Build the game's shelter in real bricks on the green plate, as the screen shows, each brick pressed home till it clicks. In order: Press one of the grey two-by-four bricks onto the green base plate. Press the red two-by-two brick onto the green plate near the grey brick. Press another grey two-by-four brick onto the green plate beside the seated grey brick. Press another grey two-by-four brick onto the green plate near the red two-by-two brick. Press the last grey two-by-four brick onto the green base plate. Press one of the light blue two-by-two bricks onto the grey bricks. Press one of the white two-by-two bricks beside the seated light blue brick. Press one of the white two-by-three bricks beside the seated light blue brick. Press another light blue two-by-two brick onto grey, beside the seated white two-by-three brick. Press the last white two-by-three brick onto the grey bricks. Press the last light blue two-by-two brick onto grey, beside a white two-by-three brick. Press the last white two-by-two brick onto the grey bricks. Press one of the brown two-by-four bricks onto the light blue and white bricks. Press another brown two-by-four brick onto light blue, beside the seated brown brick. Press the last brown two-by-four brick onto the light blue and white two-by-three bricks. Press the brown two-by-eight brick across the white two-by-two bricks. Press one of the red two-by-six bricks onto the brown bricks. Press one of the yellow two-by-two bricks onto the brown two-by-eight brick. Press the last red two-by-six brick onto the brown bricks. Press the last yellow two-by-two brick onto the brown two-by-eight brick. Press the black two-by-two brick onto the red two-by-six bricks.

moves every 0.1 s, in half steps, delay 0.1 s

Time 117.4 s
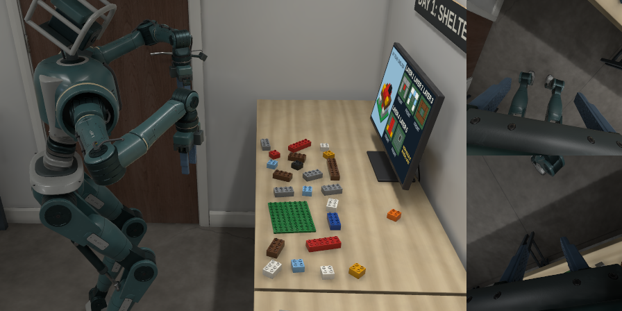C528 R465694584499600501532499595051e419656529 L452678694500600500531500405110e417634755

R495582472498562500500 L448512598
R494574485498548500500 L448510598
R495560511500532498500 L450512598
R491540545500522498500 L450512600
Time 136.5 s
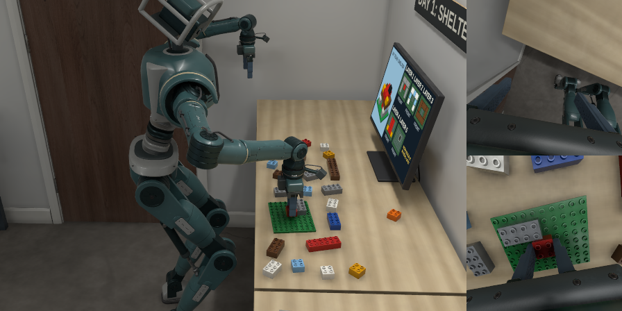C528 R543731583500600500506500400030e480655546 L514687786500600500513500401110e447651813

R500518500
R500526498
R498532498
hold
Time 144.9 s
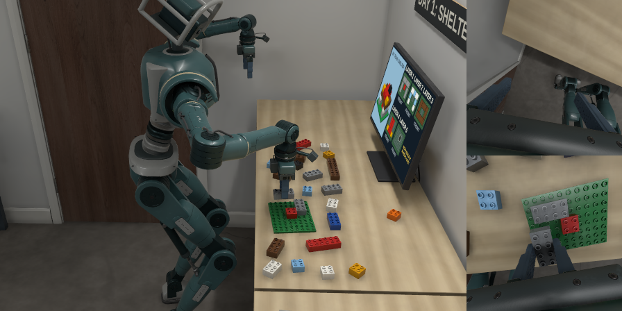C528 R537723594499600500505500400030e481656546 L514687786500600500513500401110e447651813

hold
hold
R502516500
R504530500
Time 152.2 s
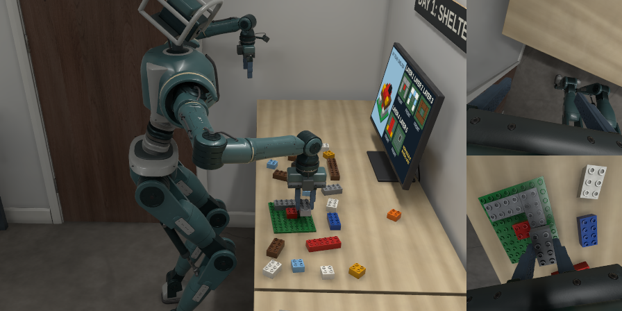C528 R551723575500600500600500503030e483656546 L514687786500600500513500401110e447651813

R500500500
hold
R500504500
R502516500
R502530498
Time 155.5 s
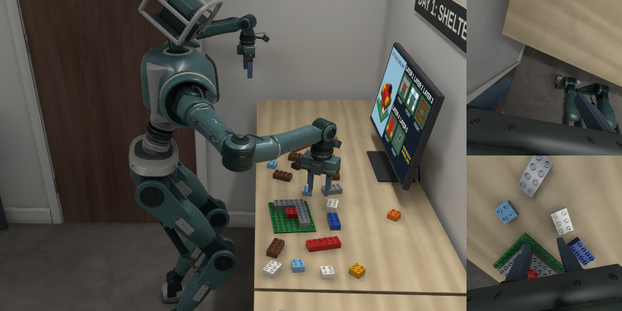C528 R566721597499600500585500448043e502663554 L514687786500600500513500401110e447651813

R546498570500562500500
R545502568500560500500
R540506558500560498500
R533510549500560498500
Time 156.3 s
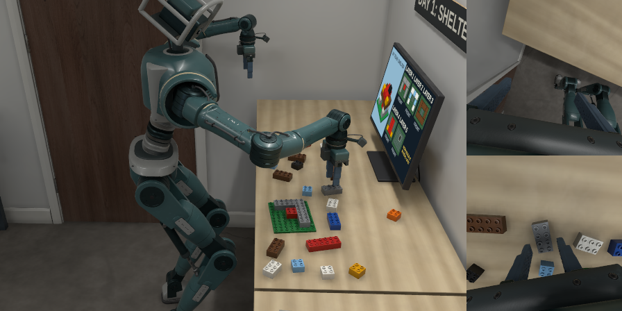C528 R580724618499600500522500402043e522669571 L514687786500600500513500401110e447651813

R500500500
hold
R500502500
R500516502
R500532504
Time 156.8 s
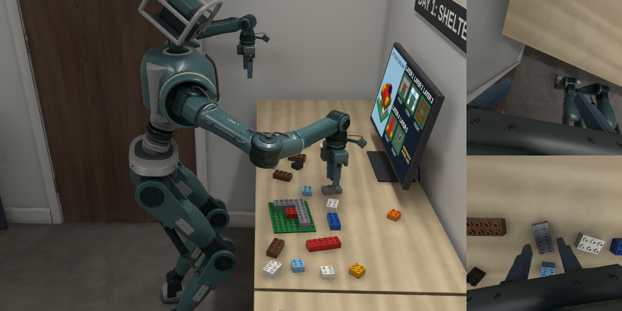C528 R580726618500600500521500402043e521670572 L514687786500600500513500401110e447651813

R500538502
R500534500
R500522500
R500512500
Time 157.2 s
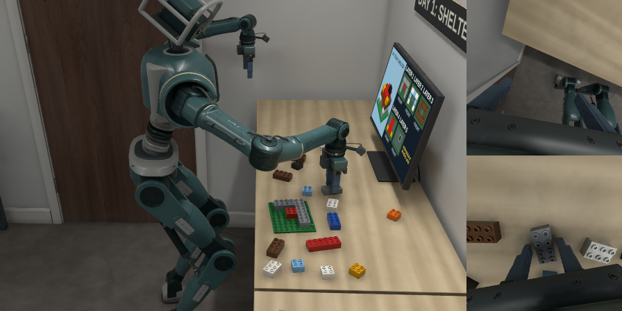C528 R580733619500600500521500402043e521672572 L514687786500600500513500401110e447651813

hold
hold
R500500500500498500460
R500500500500498500460
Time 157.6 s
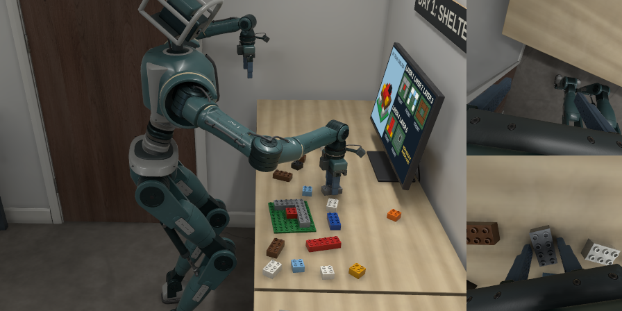C528 R580733619500600500521500402043e521673572 L514687786500600500513500401110e447651813

R500500500500500500460
R500500500500500500466
hold
hold
R500494500
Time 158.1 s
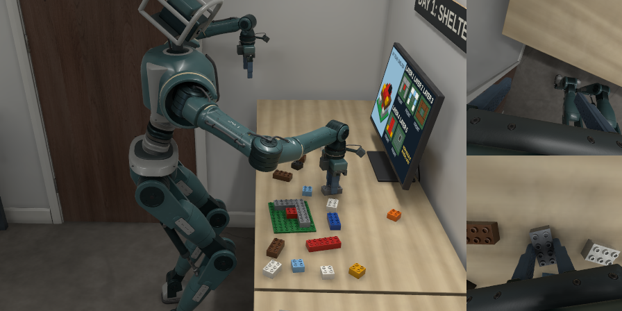C528 R580734619500600500522500402030e521673572 L514687786500600500513500401110e447651813

R498472496
R493450491
R472452469502502500500
R452466445500504500500
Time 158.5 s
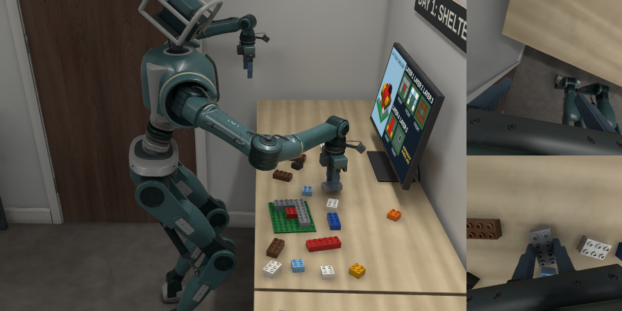C528 R580728618500600500522500402030e521671571 L514687786500600500513500401110e447651813

R438480430500506502500
R436490426500506502500
R436494426500506500500
R436492426500506500500
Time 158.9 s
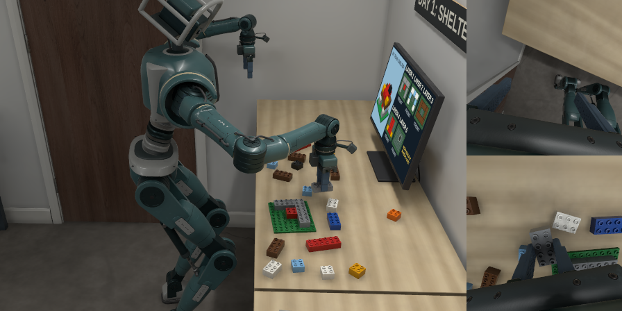C528 R568723604500600500518500402030e508666559 L514687786500600500513500401110e447651813

R436492426500506502500
R436492426500508502500
R436492426500508500500
R436494426500506500500
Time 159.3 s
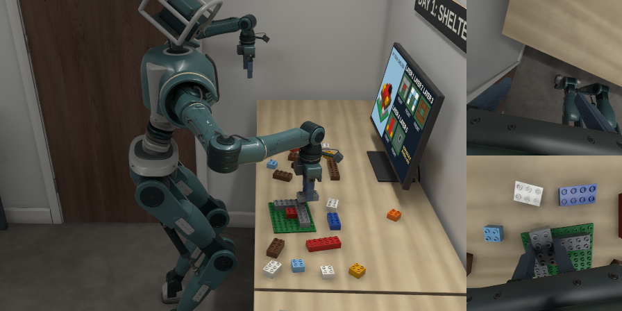C528 R552721586500600500512500401030e485657547 L514687786500600500513500401110e447651813

R442500432500506502500
R449506441500506502500
R465514459500506500500
R479520476
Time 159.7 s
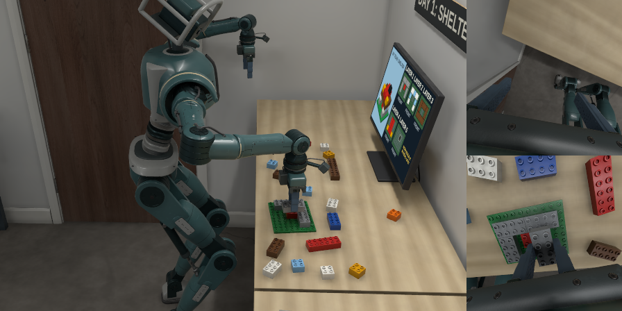C528 R541721572500600500507500400030e472650544 L514687786500600500513500401110e447651813

R491514489
hold
hold
hold
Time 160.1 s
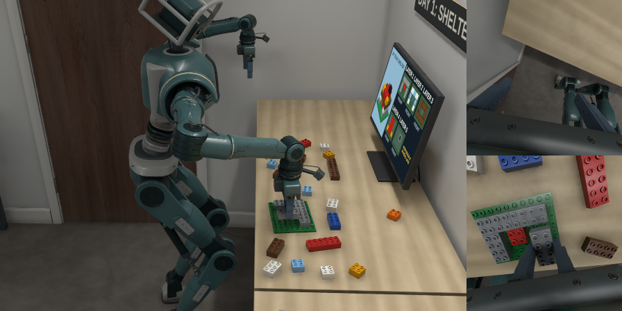C528 R539723570500600500506500400030e470649544 L514687786500600500513500401110e447651813

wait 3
R502500502
hold
R500500500
hold
R500504500
R500516500500502500500
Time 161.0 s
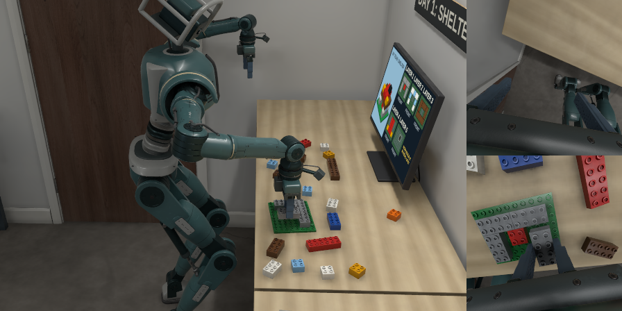C528 R539723570500600500506500400030e471649544 L514687786500600500513500401110e447651813

R500530500
R502530500
R504522500
R502516500
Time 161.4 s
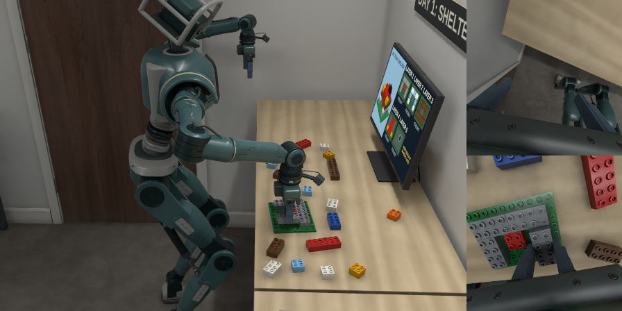C528 R539728570500600500505500400030e472650544 L514687786500600500513500401110e447651813

R500514500
R500516500
R500518500
R500524500
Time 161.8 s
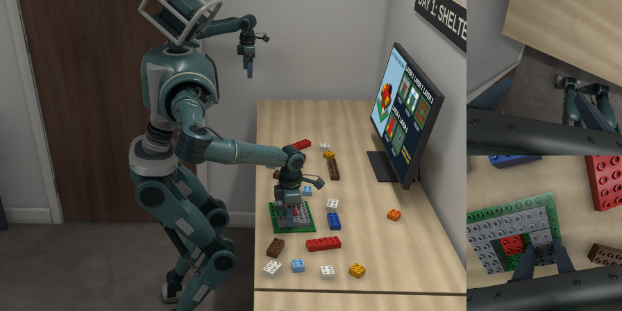C528 R539731570500600500505500400030e473651544 L514687786500600500513500401110e447651813

R500528500
R500528500
hold
hold
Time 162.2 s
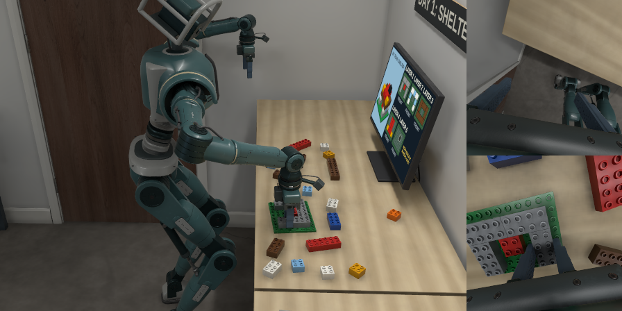C528 R539732570500600500505500400030e473651544 L514687787500600500513500401110e447651813

R498516500
R498508500
R498504500
R500502500500500502510
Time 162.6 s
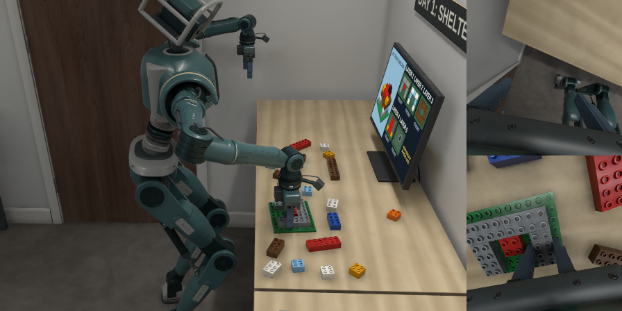C528 R539732570500600500505500400030e473651544 L514687786500600500513500401110e447652813

R500500500500500502508
hold
hold
R500496500
R500472498
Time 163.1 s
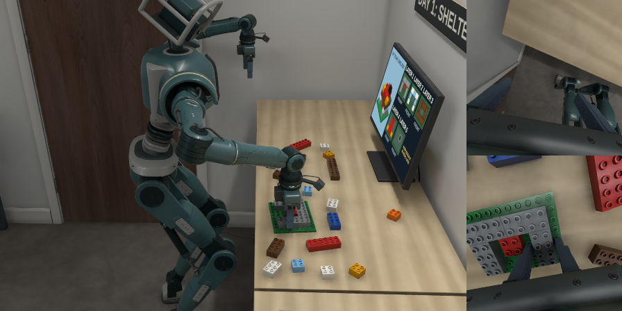C528 R539732570500600500505500400038e473651544 L514687786500600500513500401110e447651813

R499450490
R501450456e474488497
R501466419500500500505e474490499
R503482399500498500500e478496498
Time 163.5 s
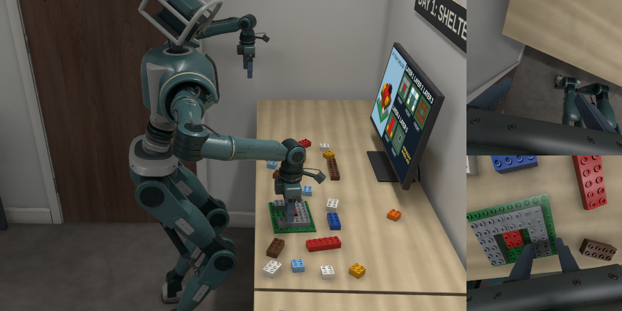C528 R539724566500600500505500400038e470649544 L514687786500600500513500401110e447651813

R502492391e486498500
R502494391500498500500
R502496391500498500500
R503502397
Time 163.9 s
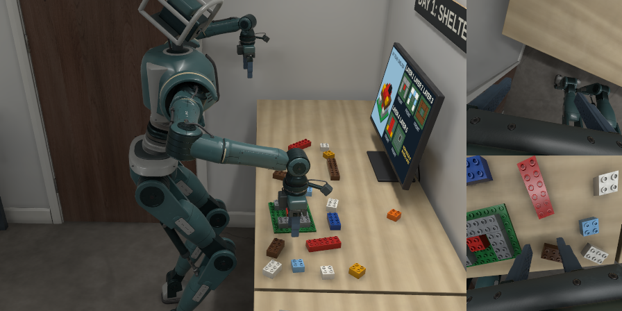C528 R540721540500600500507500400043e467648544 L514687786500600500513500401110e447651813

R502510409500498500500
R501518436498496500500
R502520460
R502514484
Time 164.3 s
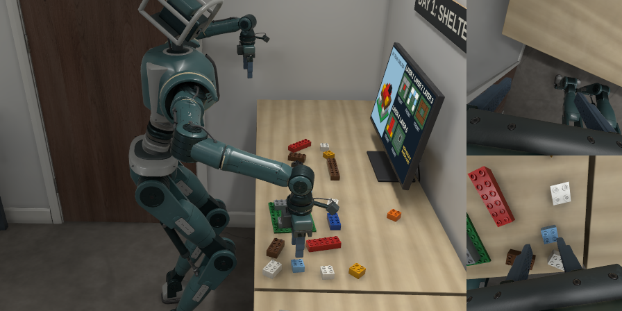C528 R541723524500600501508501400043e471650544 L514687786500600500513500401110e447651813

hold
R500502500500500500500
hold
hold
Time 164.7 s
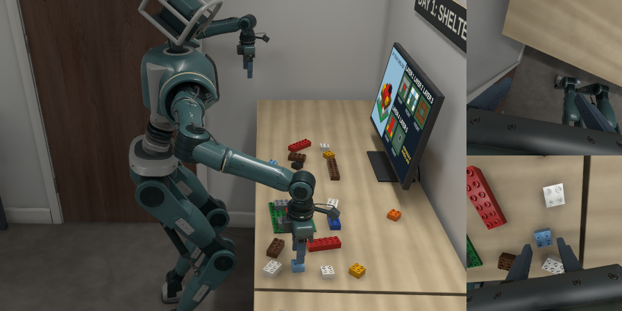C528 R541725522500600500509500400043e472651544 L514687786500600500513500401110e447651813

R500516502
R500532504
R500538502
R502534500
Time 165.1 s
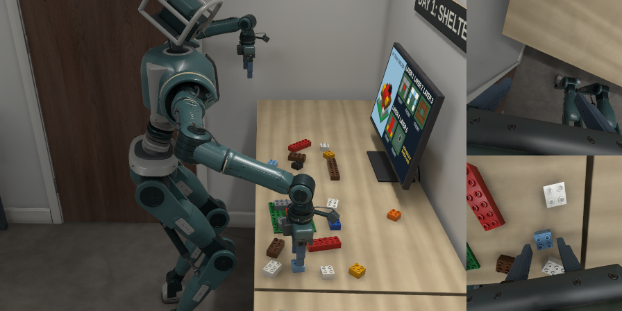C528 R541729522500600500509500400043e473651544 L514687786500600500513500401110e447651813

R500524500
R500512500
hold
hold
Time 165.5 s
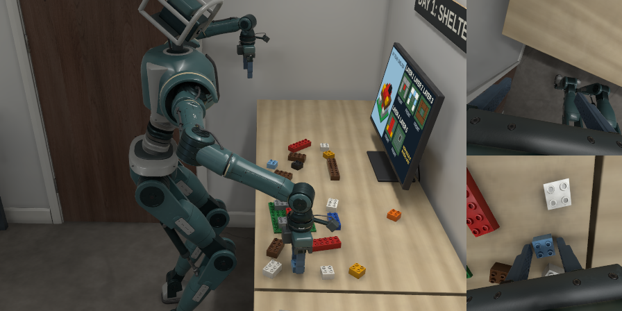C528 R541733522500600500509500400043e474652545 L514687786500600500513500401110e447651813

R500500500500500500460
R500500500500500500460
R500500500500500500461
hold
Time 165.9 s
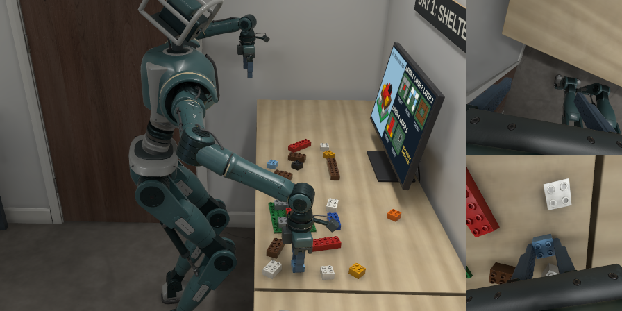C528 R541733522500600500509500400031e474652545 L514687786500600500513500401110e447651813

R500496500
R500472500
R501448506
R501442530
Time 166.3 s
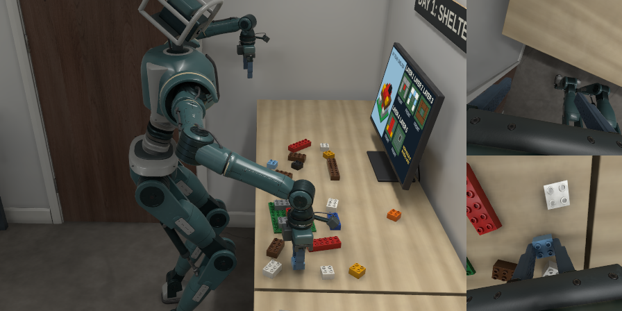C528 R541728523500600500509500400030e472651544 L514687786500600500513500401110e447651813

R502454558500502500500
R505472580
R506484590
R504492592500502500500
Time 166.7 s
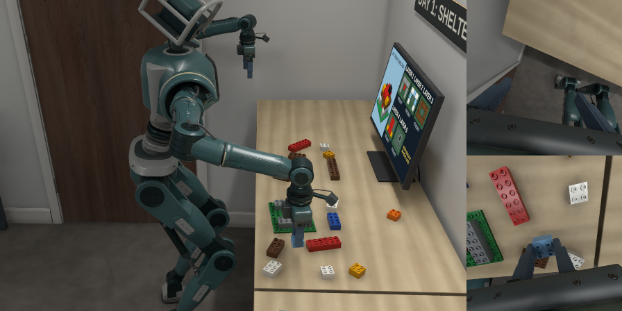C528 R542721536500600500508500400031e469649544 L514687786500600500513500401110e447651813

R504494594
R506494594502502500500
R506496592
R505500584
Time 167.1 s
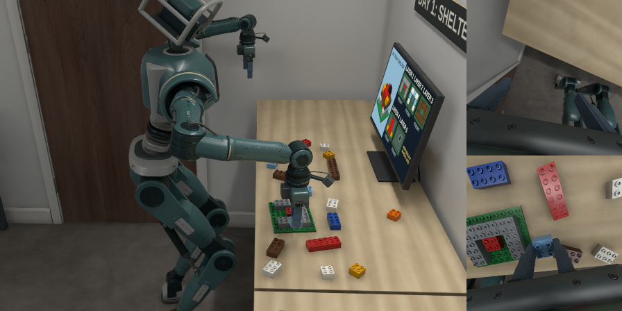C528 R543719559500600500507500400030e470649544 L514687786500600500513500401110e447651813

R504508572500502502500
R504514552
R501518530
R499514512
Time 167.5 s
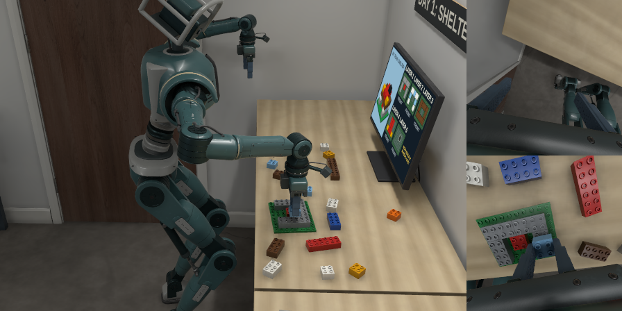C528 R543721570499600500506500400030e474651545 L514687786500600500513500401110e447651813

hold
hold
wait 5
R500508498
R502518498500502500500
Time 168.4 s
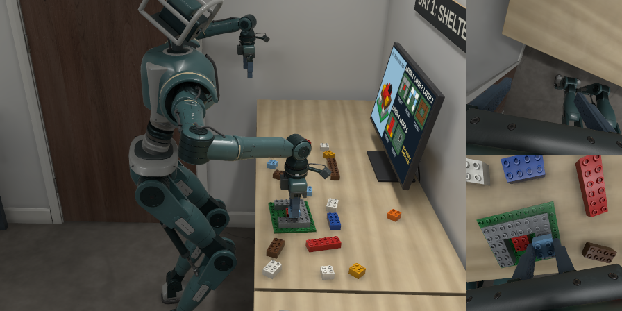C528 R543722570499600500506500400030e475651545 L514687786500600500513500401110e447651813

R502520498
R500516500
R500514500
R500518500
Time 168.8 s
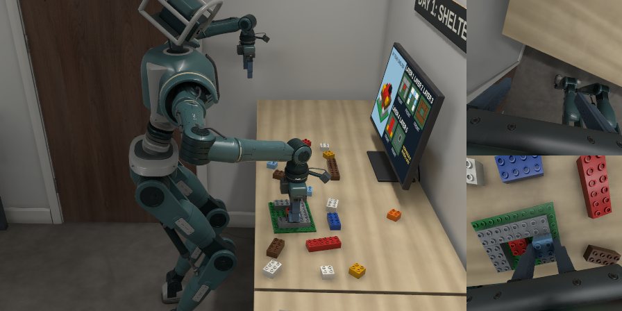C528 R543726570500600500505500400030e475652545 L514687786500600500513500401110e447651813

R500526500
R500530500
R500526500
R500522500500500500500
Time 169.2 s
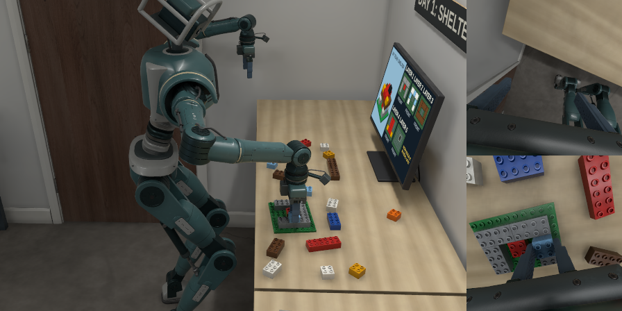C528 R543727570500600500505500400031e476652545 L514687787500600500513500401110e447651813

hold
hold
R500516500
R500508500
R500506500
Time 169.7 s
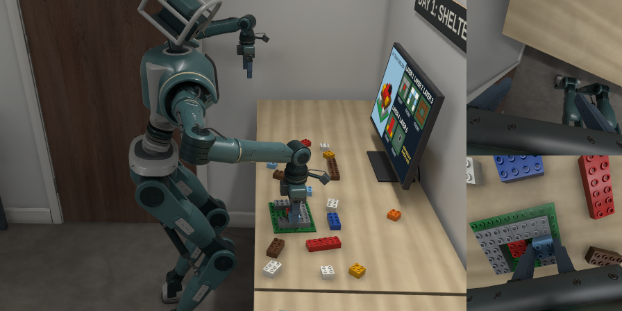C528 R543727570500600500505500400030e476652545 L514687786500600500513500401110e447651813

R500502500500500500510
R500502500500500500508
hold
hold
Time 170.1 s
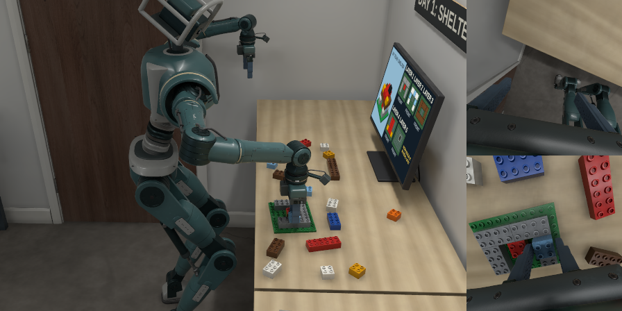C528 R543727570500600500505500400038e475652545 L514687786500600500513500401110e447651813

R500494500
R500472498
R503450490
R512454459
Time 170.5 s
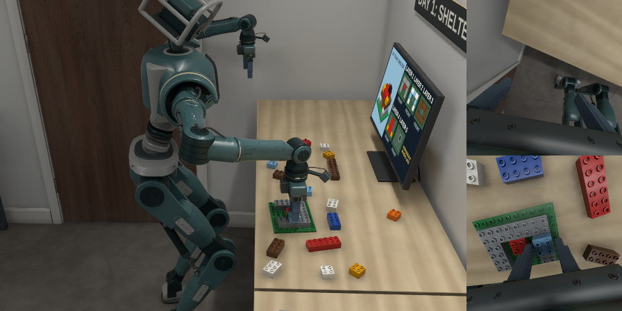C528 R544722569500600500505500400038e474651545 L514687786500600500513500401110e447651813

R522472425500500500505
R526490405
R527500398
R529504398500498500500
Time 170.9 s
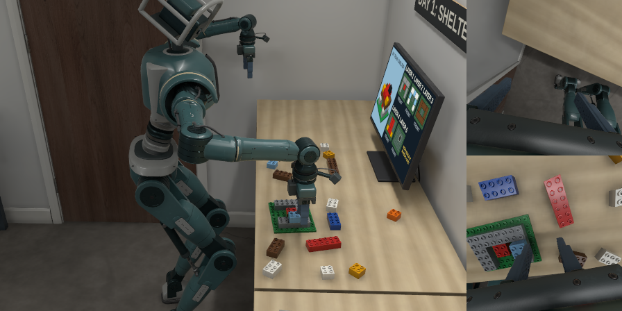C528 R549718550500600500505500400043e475651545 L514687786500600500513500401110e447651813

R529506398
R529508398
R529508400
R528512406e554524512
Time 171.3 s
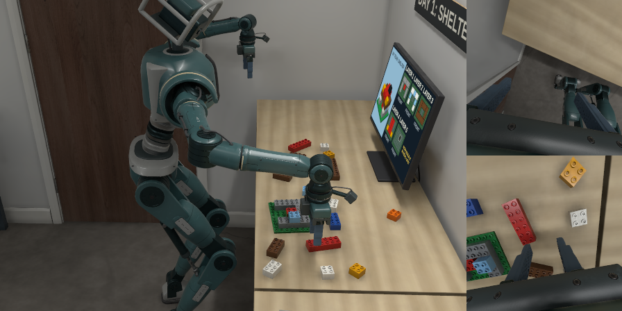C528 R555719531500600501506501400043e480655546 L514687786500600500513500401110e447651813

R525518417e560520518
R520522440498498500500
R510524465
R504516485
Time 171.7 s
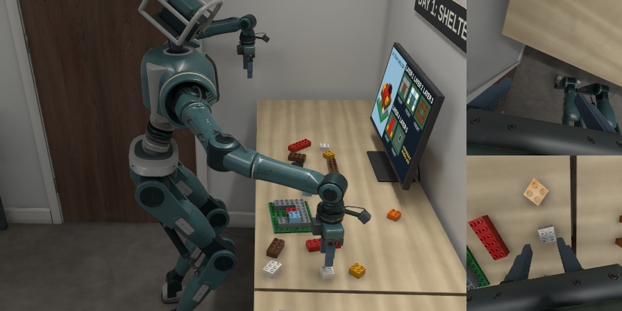C528 R559723516500600501507501400043e492659549 L514687786500600500513500401110e447651813

R502506496
hold
hold
hold
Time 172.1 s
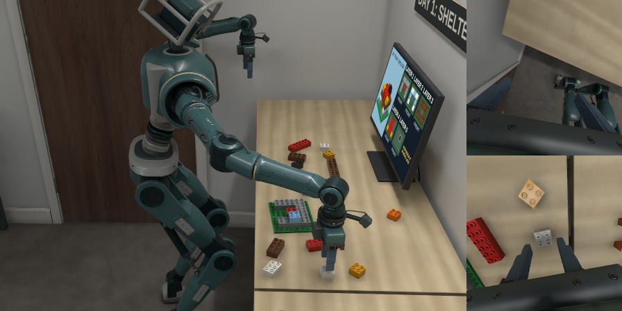C528 R560725515500600500507500400043e494660550 L514687786500600500513500401110e447651813

R502516500
R504532500
R504538502
R502534500
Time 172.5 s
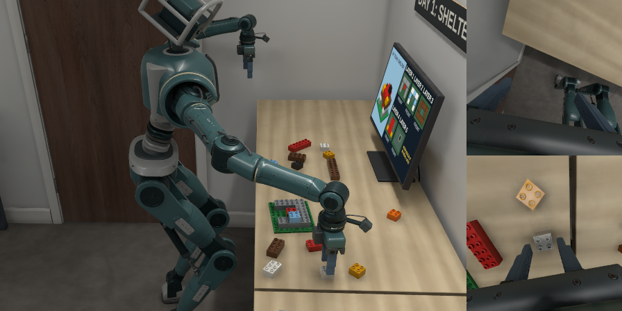C528 R560730515500600500507500400043e496662551 L514687786500600500513500401110e447651813

R500522500
R500512500
hold
hold
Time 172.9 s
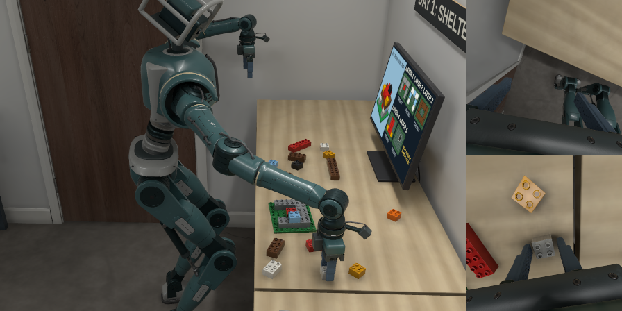C528 R560733515500600500507500400043e496663552 L514687786500600500513500401110e447651813

R500500500500498500460
R500500500500498500460
R500500500500500500460
R500500500500500500467
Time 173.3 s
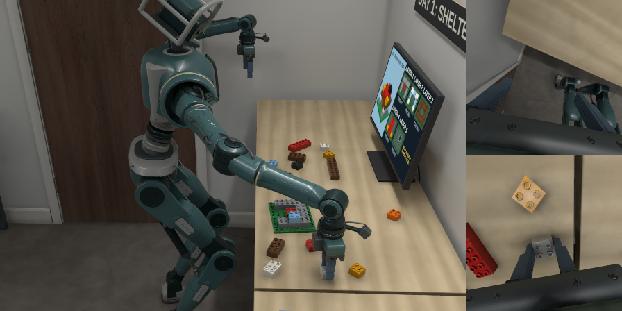C528 R560733515500600500507500400031e496664552 L514687786500600500513500401110e447651813

hold
hold
R500494500
R498472504
R495450511
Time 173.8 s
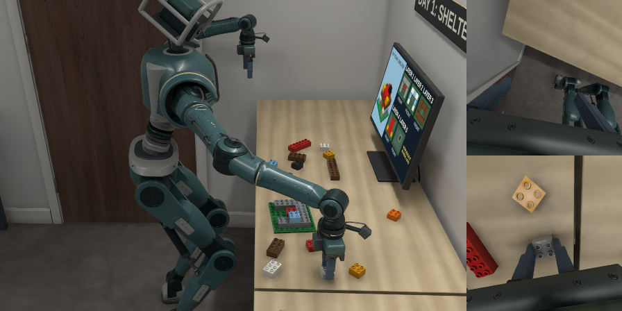C528 R560732515500600500508500400030e495663551 L514687786500600500513500401110e447651813

R482448538
R469458570
R459472589500502500500
R454480597
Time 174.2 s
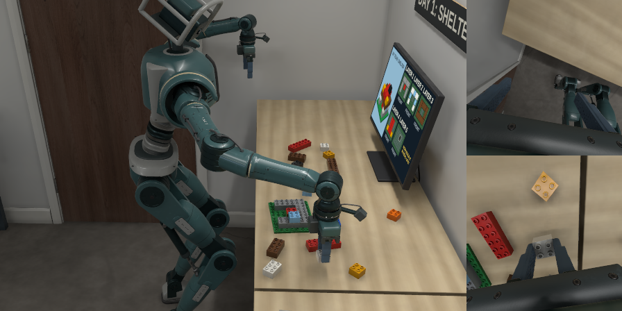C528 R556722525500600499507499400030e482655546 L514687786500600500513500401110e447651813

R453484602
R455484601
R454484599
R456484599
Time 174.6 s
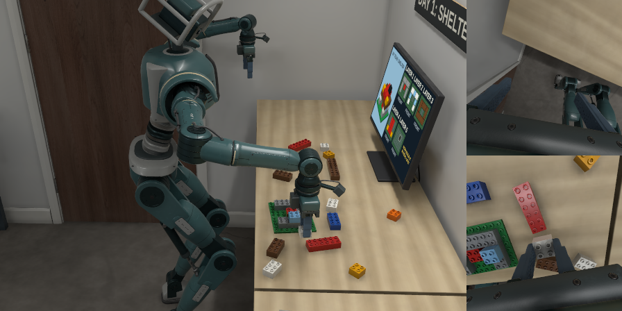C528 R546718547500600499507499400030e470649544 L514687786500600500513500401110e447651813

R458490595502502502500
R461496587
R471508565e490502499
R482518542
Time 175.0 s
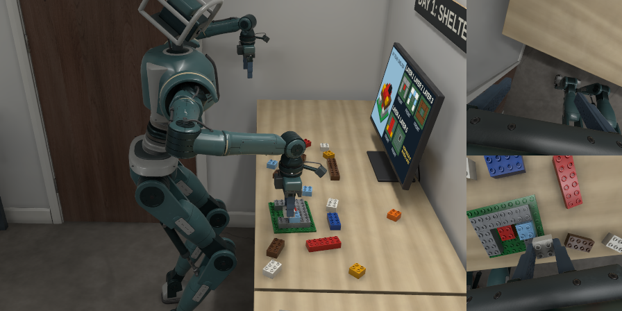C528 R536716566500600500506500400030e466647544 L514687786500600500513500401110e447651813

R492514521
hold
hold
hold
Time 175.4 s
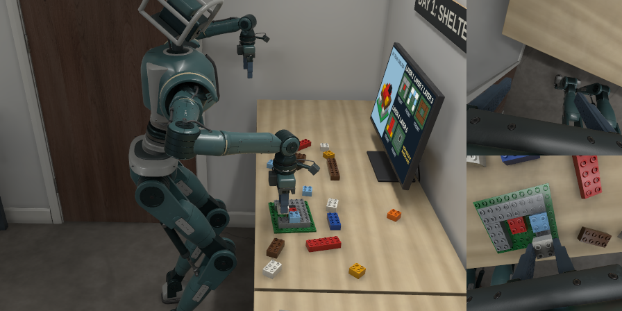C528 R535718570499600500506500400030e466647544 L514687786500600500513500401110e447652813

R502518500500502498500
R504532500
R504530500
R504522502
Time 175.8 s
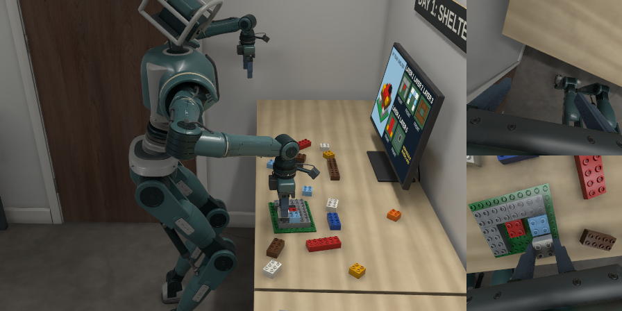C528 R535723570500600500505500400030e467648544 L514687786500600500513500401110e447652813

R504516500
R502514500
R500516500
R498518500
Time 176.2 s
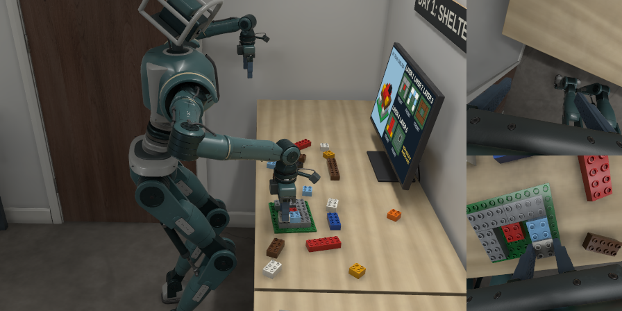C528 R536726570500600500505500400030e469649544 L514687786500600500513500401110e447652813

R498522500
R498524500
hold
R498524500
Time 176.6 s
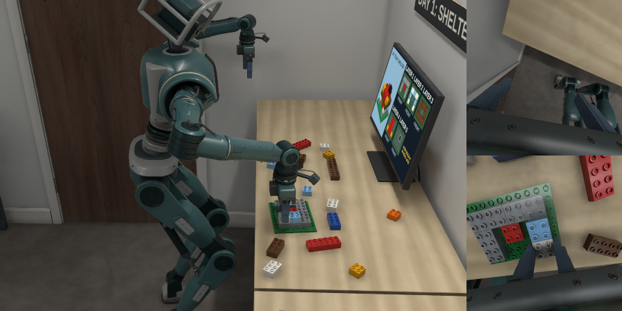C528 R536727570501600500505500400030e469649544 L514687787500600500513500401110e447651813

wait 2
R498516500
R498508500
R498504500
R498502500500500502510
